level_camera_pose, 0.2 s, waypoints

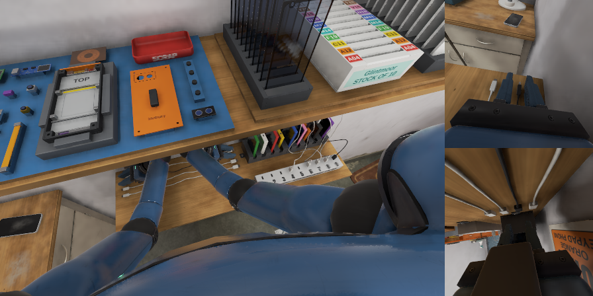R 41 787 452, 80 55 24, -28 0 96, 29. L -428 790 317, -83 49 -25, -28 0 96, 27. Base. Camera 839, 0 86 52, 100 0 0
R510697363580555524472500596029 L393697329417549475472500596027 B500500500

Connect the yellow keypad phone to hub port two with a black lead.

R510699363579556524472499596029 L394699330417550476472500596027
